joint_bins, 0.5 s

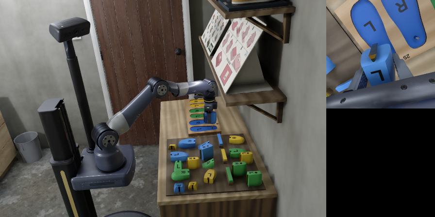R joints -29 67 33 0 81 -135, 626 320 92, 0 0 -100, 27 96 -1, 50. Torso joints 498. Base. Camera 430 -1270 1005, -4 89 -45, 99 0 -10

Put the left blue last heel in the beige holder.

126 135 115 129 133 82 93 128 128 128 128
